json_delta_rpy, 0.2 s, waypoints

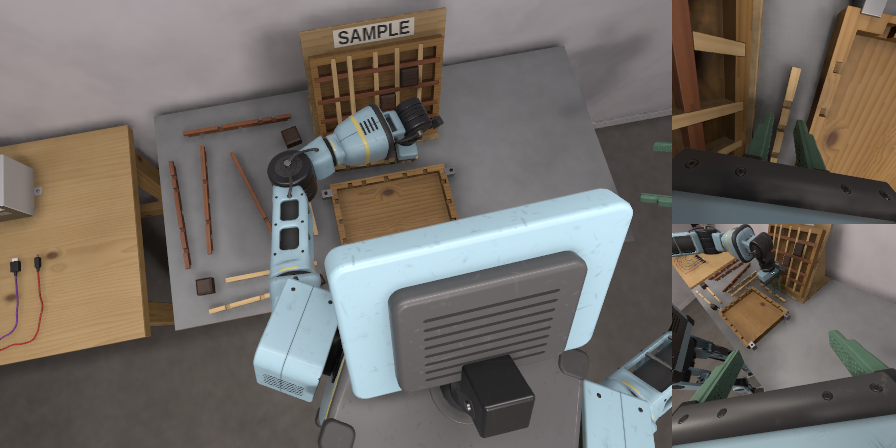R 531 -314 350, 5 82 -58, 100 -9 -3, 110. L 533 181 60, 0 1 -100, -90 -44 0, 27. Base. Camera 59 201 1113, 21 7 -98, 32 -95 0

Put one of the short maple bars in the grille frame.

{"right": {"position": {"x": -0.1, "y": -0.1, "z": 0.0}}, "left": {"position": {"x": -0.1, "y": 0.0, "z": -6.0}, "rotation": {"roll": 0.0, "pitch": -0.3, "yaw": 0.1}}, "base": {"forward": -0.2, "left": 0.0, "turn_left": 0.0}}
